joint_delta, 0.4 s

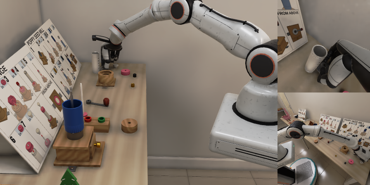R joints 23 67 51 -34 30 46, 862 -356 9, 16 8 -98, 60 -80 3, 8, tips 24 44 154, 25 86 157, 9 62 105, -14 57 94, -30 55 84. Torso joints 521. Base. Camera 105 914 606, 35 -82 -45, -91 -40 2

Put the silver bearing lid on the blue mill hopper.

R500500500499499502492t501507497i502492496m500500493r500500495l501501495
